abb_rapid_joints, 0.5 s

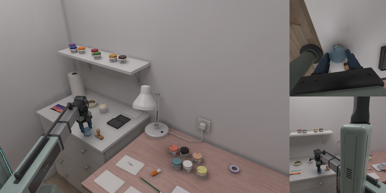R joints -75 94 93 127 0 -94 122, 234 694 49, 0 0 -100, 73 69 0, 52. Camera 534 -598 973, 7 87 -48, 99 -11 -5
MoveAbsJ [-75.2,93.7,93.2,126.7,0.0,-93.7,121.9], vmax, fine, tool0;
g_MoveTo 52.0;

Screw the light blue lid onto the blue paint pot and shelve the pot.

MoveAbsJ [-75.0,95.1,89.0,122.3,0.0,-95.0,123.4], vmax, fine, tool0;
g_MoveTo 42.0;
